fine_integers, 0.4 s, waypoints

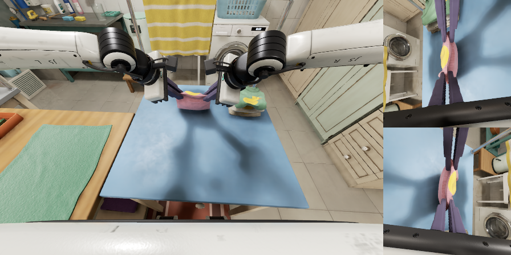R 536 -59 917, 53 31 -79, 85 -13 51, 8. L 547 48 919, 50 -38 -78, -86 -7 -51, 8. Base. Head 0 52. Camera 145 0 1229, 61 0 -79, 0 -100 0
53563,-5911,91744,20456,19677,9367,801,54706,4805,91896,-19892,20704,-9905,790,0,0,0,12,9092

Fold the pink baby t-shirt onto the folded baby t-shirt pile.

55046,-6175,95096,19739,18981,10120,768,56248,4597,95250,-19219,20025,-10737,794,0,-3,-3,11,9088
